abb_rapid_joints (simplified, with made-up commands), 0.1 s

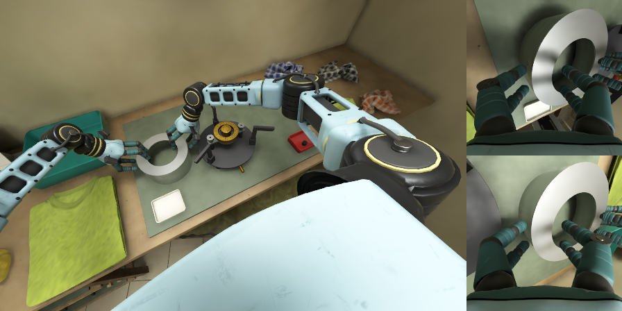R joints 68 34 -86 76 95 -57 -49, 546 -84 111, 5 47 -88, 10 88 47, 51, tips 19 -34 131, 19 34 131, -19 34 131, -19 -34 131. L joints 71 25 -88 59 -74 64 -71, 566 78 112, -5 -47 -88, -10 -87 47, 51, tips 19 34 131, 19 -34 131, -19 -34 131, -19 34 131. Torso joints 780. Base. Head -34 59. Camera 112 -38 664, 42 -29 -86, -56 -83 0
T_ROB_R: MoveAbsJ [68.0,34.5,-85.7,76.4,95.2,-57.5,-48.8], v10, fine, tool0;
T_ROB_R: g_MoveTo 51.1;
T_ROB_R: Set_thumb [18.6,-33.6,131.1];
T_ROB_R: Set_index [18.6,33.7,130.9];
T_ROB_R: Set_middle [-18.6,33.8,131.0];
T_ROB_R: Set_ring [-18.6,-33.9,130.9];
T_ROB_L: MoveAbsJ [71.3,25.2,-87.9,58.9,-74.2,64.5,-71.1], v10, fine, tool0;
T_ROB_L: g_MoveTo 51.1;
T_ROB_L: Set_thumb [18.6,33.6,131.2];
T_ROB_L: Set_index [18.6,-33.7,130.7];
T_ROB_L: Set_middle [-18.6,-33.9,130.7];
T_ROB_L: Set_ring [-18.6,33.8,130.7];
Set_torso [779.8];
Set_base [0.0,0.0,0.0];
Set_head [-33.9,59.0];

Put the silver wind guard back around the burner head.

T_ROB_R: MoveAbsJ [67.8,32.6,-85.9,75.0,94.6,-57.0,-48.1], v80, fine, tool0;
T_ROB_R: g_MoveTo 51.6;
T_ROB_R: Set_thumb [18.6,-34.2,131.1];
T_ROB_R: Set_index [18.6,33.8,131.0];
T_ROB_R: Set_middle [-18.6,34.2,131.0];
T_ROB_R: Set_ring [-18.6,-34.2,130.9];
T_ROB_L: MoveAbsJ [71.1,23.7,-88.2,58.4,-74.8,63.6,-70.1], v60, fine, tool0;
T_ROB_L: g_MoveTo 51.5;
T_ROB_L: Set_thumb [18.6,33.8,131.2];
T_ROB_L: Set_index [18.6,-34.1,130.7];
T_ROB_L: Set_middle [-18.6,-34.2,130.7];
T_ROB_L: Set_ring [-18.6,34.2,130.8];
